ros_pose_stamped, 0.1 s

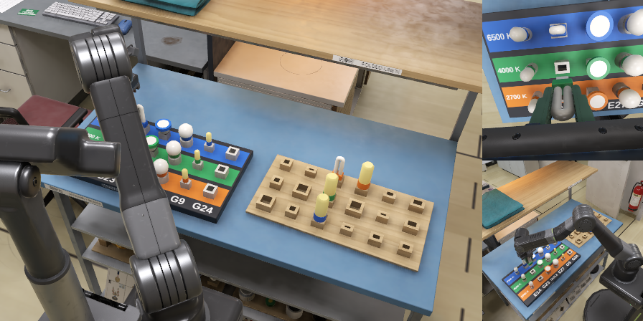R 551 397 1037, 0 0 -100, -1 -100 0, 25. Base. Camera -411 -335 1997, 66 25 -71, 36 -93 1
pose: {position: {x: 0.5514, y: 0.3970, z: 1.0369}, orientation: {x: 1.000, y: -0.003, z: -0.002, w: 0.001}}
gripper: {position: 0.0253}
base: {forward: 0.0000, left: 0.0000, turn_left: 0.000}

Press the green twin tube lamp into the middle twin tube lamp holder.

pose: {position: {x: 0.5517, y: 0.3981, z: 1.0020}, orientation: {x: 1.000, y: -0.003, z: -0.001, w: 0.000}}
gripper: {position: 0.0002}
base: {forward: 0.0000, left: -0.0001, turn_left: 0.000}
